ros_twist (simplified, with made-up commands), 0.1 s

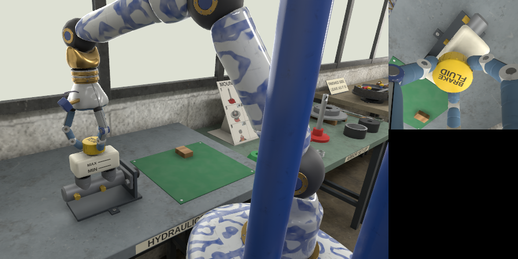R 395 330 1003, -8 -3 -100, 90 42 -9, 46, tips 0 -30 146, 26 14 146, -28 17 145. Camera -314 388 1315, 84 -39 -37, -40 -91 5

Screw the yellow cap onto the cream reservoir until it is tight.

twist: {linear: {x: -0.006, y: -0.003, z: 0.007}, angular: {x: -0.10, y: 0.09, z: -2.06}}
gripper: {position: 0.031}
thumb: {thumb_x: 0.000, thumb_y: 0.000, thumb_z: 0.000}
index: {index_x: 0.000, index_y: 0.000, index_z: 0.000}
middle: {middle_x: 0.000, middle_y: 0.000, middle_z: 0.000}
